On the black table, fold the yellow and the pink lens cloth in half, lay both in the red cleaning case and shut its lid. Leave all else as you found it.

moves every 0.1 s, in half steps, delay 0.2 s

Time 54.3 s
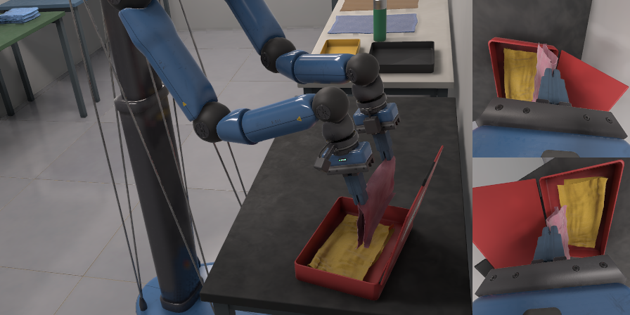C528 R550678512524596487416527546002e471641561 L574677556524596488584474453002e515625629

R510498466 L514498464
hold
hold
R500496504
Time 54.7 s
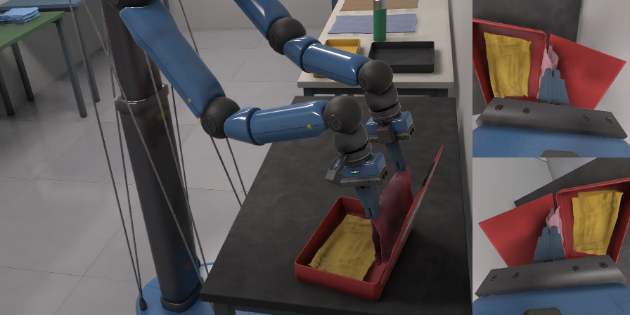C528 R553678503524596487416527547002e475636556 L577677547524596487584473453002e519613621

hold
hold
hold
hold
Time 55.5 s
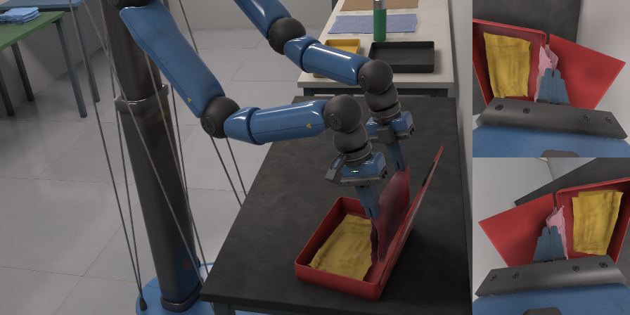C528 R553677503524596487416527547002e475637556 L577677547524596487584473453002e519613621

hold
hold
hold
R500524500496502491500 L500524500496500491500
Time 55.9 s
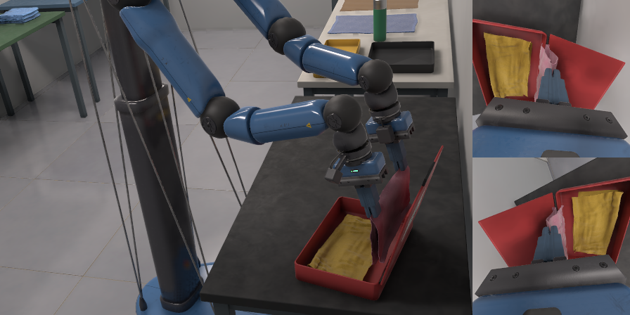C528 R553677503524596487416527547002e475637556 L577677547524596487584473453002e519613621

R500552500492502486500 L500552500492500484500
R491570506492500484500 L491570506492500484500
R480576510493500488500 L481576512493502488500
R468576517 L468576517
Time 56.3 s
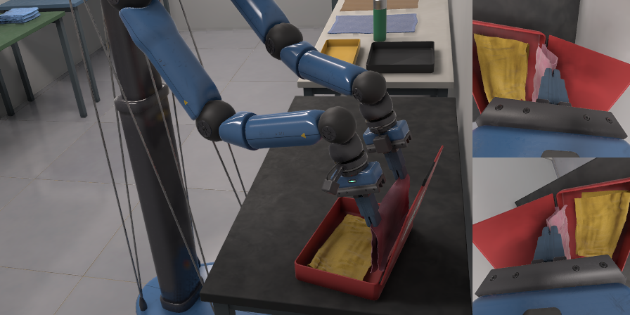C528 R552687503532593483419536546002e469641560 L577687547532593483581464454002e516619624

R458568523501500504500 L459568522501500504500
R451564528507500512500 L451562528508500514500
R447562529513500521500 L446562532513500521500
R445558530515500526500 L446560532514500525500
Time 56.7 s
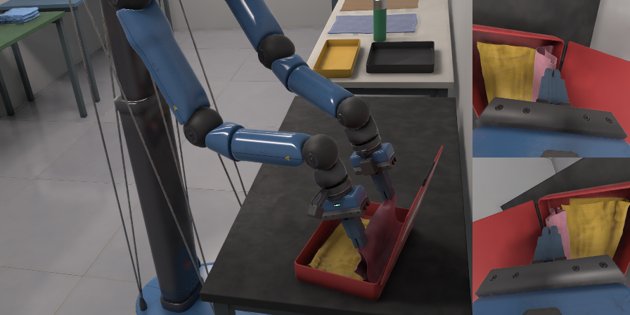C528 R544703508530594483418534546002e462646565 L568702552530594484582466453002e511626628

R445556530515500526500 L447554529515500526500
R449550529511500522500 L449550529511500522500
R455544526508500514500 L455544526508500514500
R460540524 L460540524
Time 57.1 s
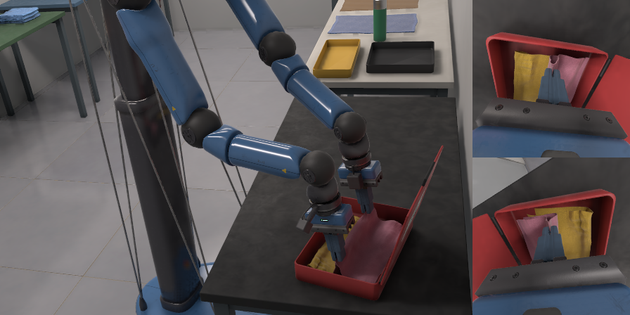C528 R533714514514599492414516549002e461646565 L558713558514599492586484451002e512623626

R466532518501500502500 L468530517501500502500
R480518510 L479520513
hold
L500500500501500502500
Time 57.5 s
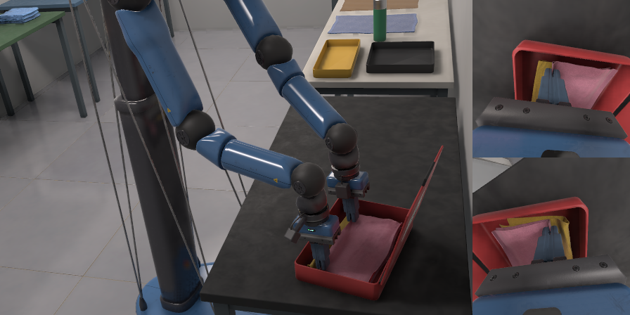C528 R525722519509599495413511549002e457649568 L550722563510599495586489451002e509627628

hold
R500500500
hold
hold
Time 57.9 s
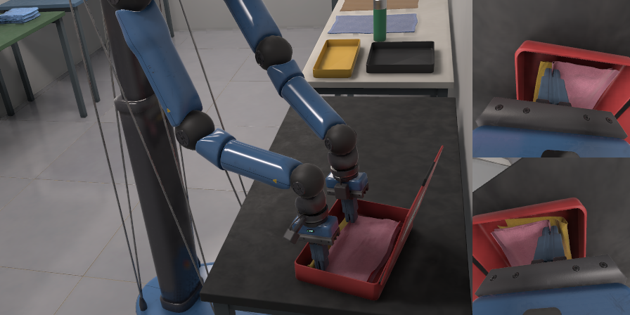C528 R525722518509599495413511549002e457649568 L550722563509599495587490451002e510626627

R498498501500500500510 L498498501500500500510
R498494501500500500521 L498494501500500500521
R496484501 L496484501
R497468503500500500517 L496470501500500500524
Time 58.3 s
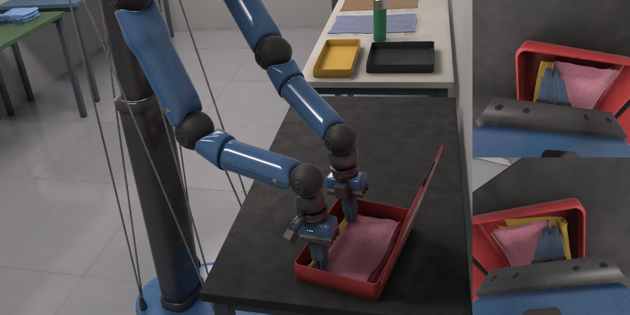C528 R525722519509599495413511549011e456649569 L550721563509599495587490451004e509627628

R497444503 L497446503499500498500
R497424503499500496506 L498426505499500496508
R510410505497500493500 L503422512498500494500
R528404506494500490500 L512430519498500494508
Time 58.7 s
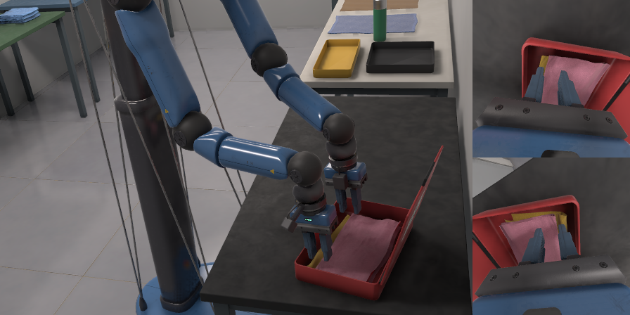C528 R524710519511599494414512549034e454650570 L549710563510599494586488451036e505635635

R552408507492500486500 L524454529499500496500
R569416512492500484505 L532478539499500496507
R576418513489500483500 L536490542499500496500
R576418513489500483503 L537490544499500496508
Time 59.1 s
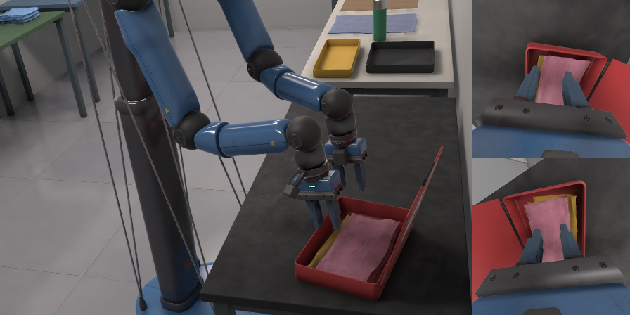C528 R534690521521597489415524548039e457649570 L553700569514599492586484451051e503640642

R573418512491500482500 L535488544
R573418512490500480503 L534488543499500496509
R575418511491500482500 L534488543499500496500
R578422506492500486500 L533488545499500496515
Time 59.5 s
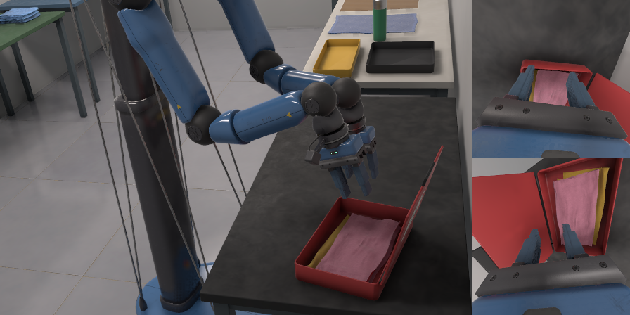C528 R551672523534592481420539545045e465646570 L562697579516598491585481452068e504643648

R583436493496500491500 L531490552
R585454482499500498500 L527496558499500498512
R575470473502500506500 L519498553
R559486470506500509500 L511500543
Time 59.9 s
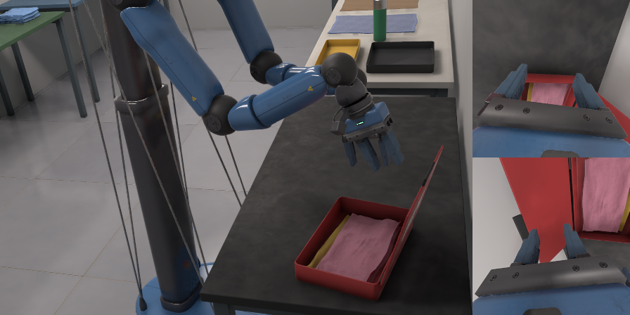C528 R569658522540589477423546544045e479637566 L568695590518598490585479452094e504646655

R531494481 L503500525
R506498493 L500498506
hold
hold
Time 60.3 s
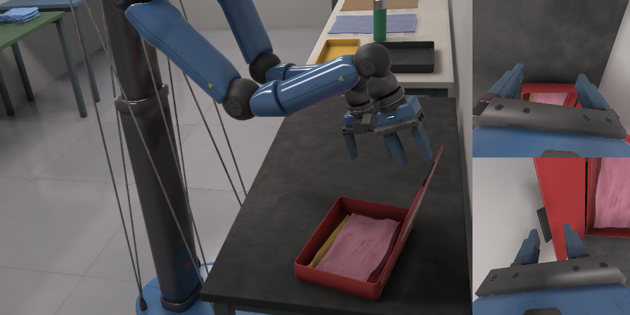C528 R578656518536591480421541545045e488629562 L570695596518598490585479452094e503647659

hold
hold
R511522496
R520542490
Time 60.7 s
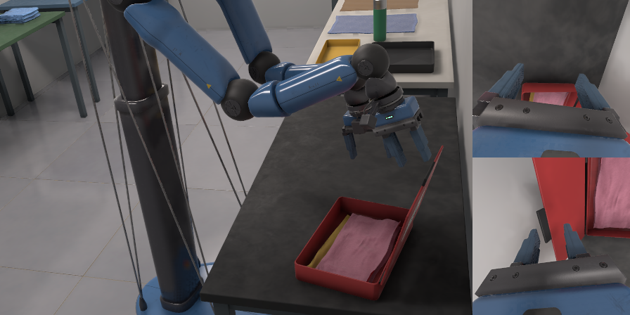C528 R577656518536591480421542545045e487629562 L570695596518598490585479452094e503647658

R517550489500498500500
R504548494499498498500
R473526513496500495500
R438508533494500491490
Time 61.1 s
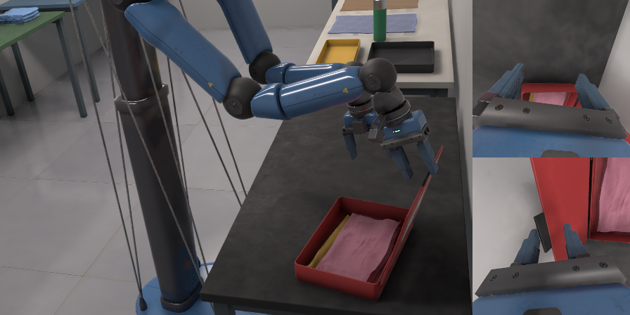C528 R581666516537591480421542544046e488629561 L570695596518598490585479452094e503647658

R422500543496500491500
R421500544496500491485
R419506545494500491500
R417516546494500490500
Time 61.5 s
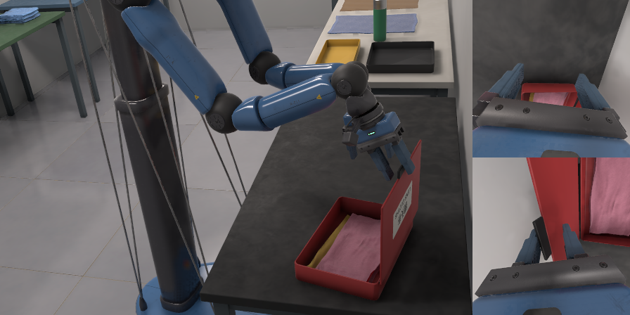C528 R566666524544587476424550542030e472642569 L570695596518598490585479452094e503647658

R418528547494500490500
R417536546494500490500
R422548543493500488500
R429558539493500488500
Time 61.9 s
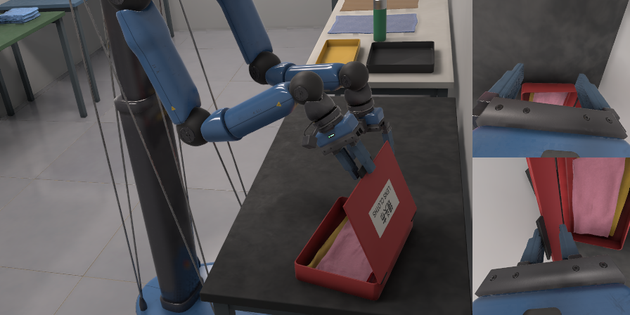C528 R549671534551581472429558540030e450652580 L570695596518598490585479452094e503647658

R439568535494500490500
R445574530496500489506
R454580525496500489500
R463582521494500491509
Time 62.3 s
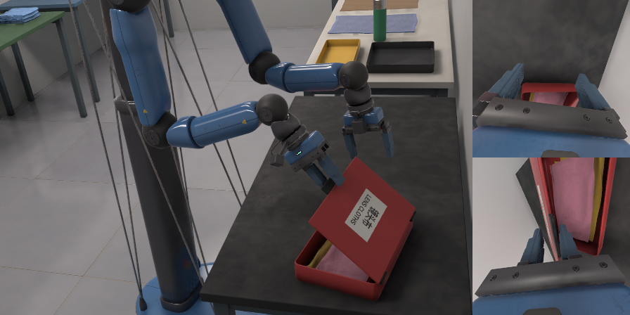C528 R535686542558575468434566537030e427655589 L570695596518598490585479452094e503647658

R474578517495500493500
R483568511497500493510
R489558504497500493500
R494548502498500494500
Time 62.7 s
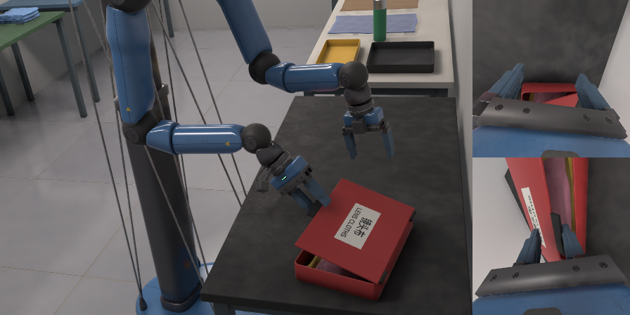C528 R528703545562570465439571534040e417654593 L570695596518598490585479452094e503647658

R498540501497500497500
R498534501
R500530500499500498500
R500528500
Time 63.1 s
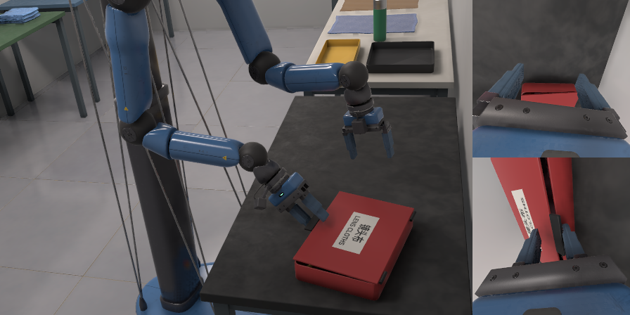C528 R528711546564568464441574533040e416654593 L570695596518598490585479452094e503647658

R500526500
R498522501
R498516501
R496516501
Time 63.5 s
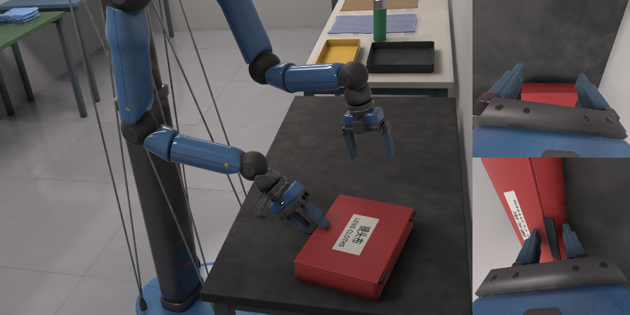C528 R528716546566566464442575532041e418654593 L570695596518598490585479452094e503647658

hold
hold
R494496502
R488476507502500506516
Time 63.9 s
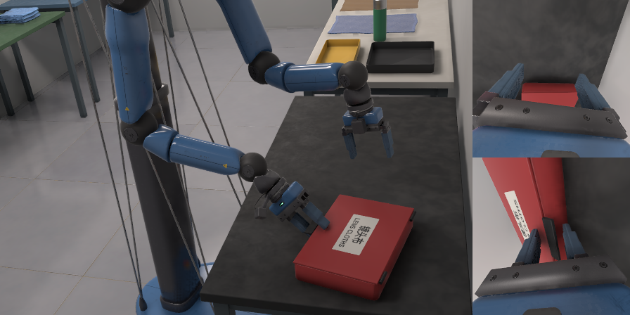C528 R528717546566565463443576532042e417654593 L570695596518598490585479452094e503647658

R477454513
R467440519503500503540
R475426514506500510500
R490416506508500516540
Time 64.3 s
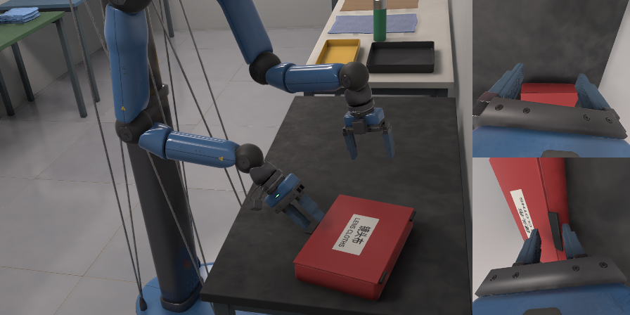C528 R523708548565568464441574533041e411653595 L570695596518598490585479452094e503647658

R500424500508500514538
R504444499507500512500
R504470499
R502488499
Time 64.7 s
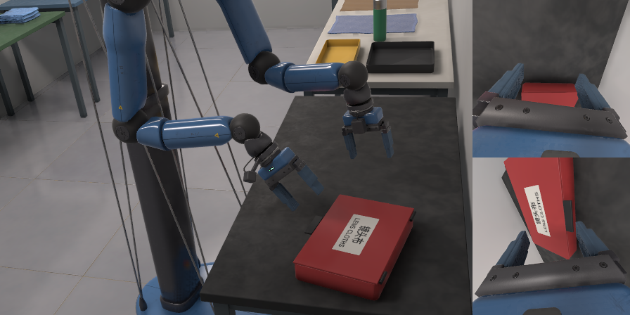C528 R522692549557576468434565537094e413654594 L570695596518598490585479452094e503647658

hold
R498498501500500500500
hold
hold
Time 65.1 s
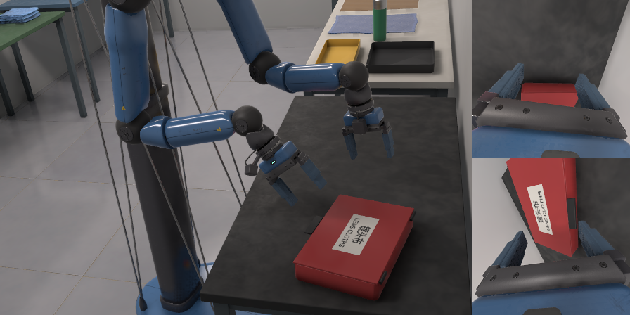C528 R522691549556576469433564537094e414654594 L570695596518598490585479452094e503647658

hold
hold
hold
hold
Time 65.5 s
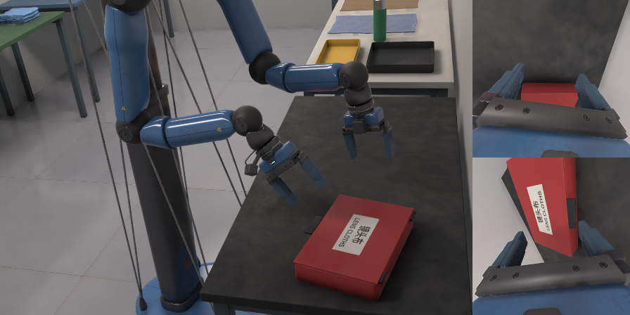C528 R522691549556577469433564537094e414654594 L570695596518598490585479452094e503647658

hold
hold
hold
hold
R500500500
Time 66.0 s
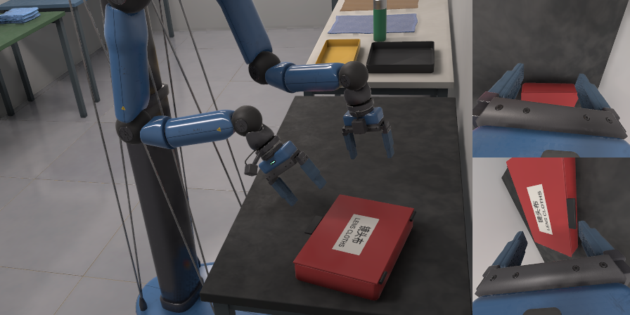C528 R522691549556576469433564537094e414654594 L570695596518598490585479452094e503647658

hold
hold
hold
hold
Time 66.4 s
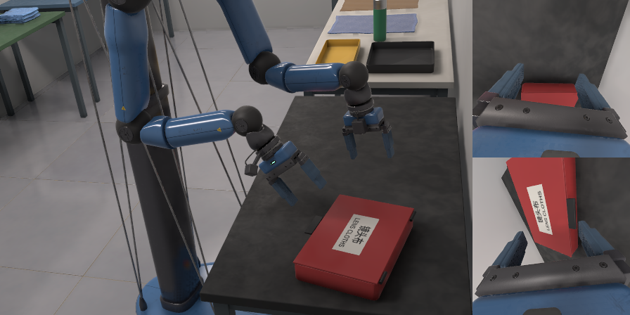C528 R522691549556576469433564537094e414654594 L570695596518598490585479452094e503647658

done
